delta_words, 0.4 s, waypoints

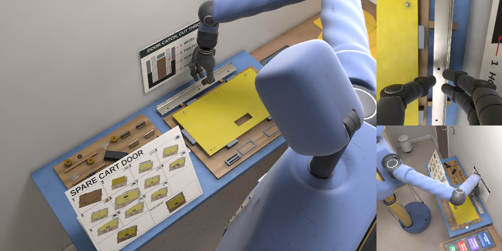R 63 1328 1194, -6 100 8, -60 -10 79, 10, tips 0 -17 177, 15 15 178, -15 15 178. Base. Camera 1402, 0 81 58, 100 -1 0

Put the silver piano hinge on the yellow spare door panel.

R left 9 down 11 away 19 tipaway 5 tipleft 4 open 1t500500500i500500501m500500500 B500500500
